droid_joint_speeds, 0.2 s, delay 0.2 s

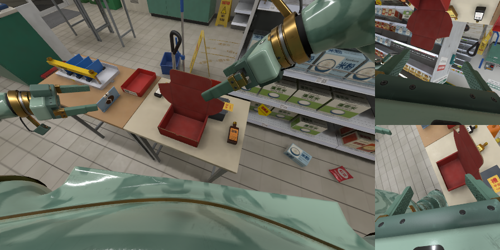R joints 84 41 -58 132 -117 91 3, 352 -38 1246, 20 61 -77, 89 -44 -12, 110. L joints -32 48 46 124 -87 74 -66, 349 366 1144, 61 -69 -38, 72 69 -10, 110. Torso joints 430. Base. Camera 105 9 1451, 51 6 -86, 13 -99 0

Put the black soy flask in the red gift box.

[0.00, 0.00, 0.00, 0.00, 0.00, 0.00, 0.00, 0.00, 0.00, 0.00, 0.00, 0.00, 0.00, 0.00, 0.00, 0.00, 0.000, 0.019, 0.064, -0.27]
